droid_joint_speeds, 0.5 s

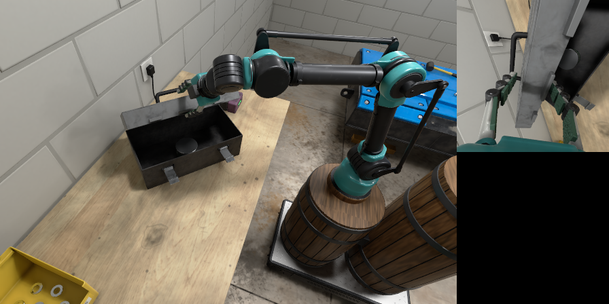R joints -31 20 87 -36 67 -15, 923 223 291, 62 -26 -74, -57 50 -65, 70. Camera 607 806 824, 16 -63 -76, -94 -34 8

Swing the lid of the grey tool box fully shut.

[-0.33, 0.11, 0.53, -0.55, 0.47, 0.32, 0.40]
